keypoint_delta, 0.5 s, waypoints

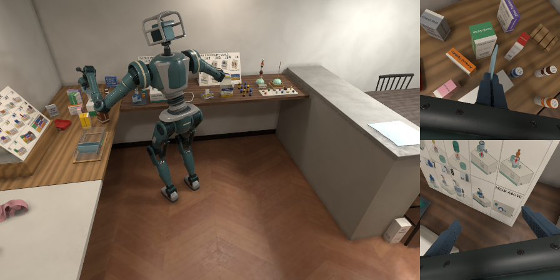R -259 789 2206, -47 76 44, 68 -1 74, 110. L -936 780 1760, -49 80 35, 59 1 81, 2. Base. Camera 1776, 0 58 81, 100 -1 0

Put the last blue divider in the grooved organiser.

R500500500 L547519338474500459489500462 B500500500
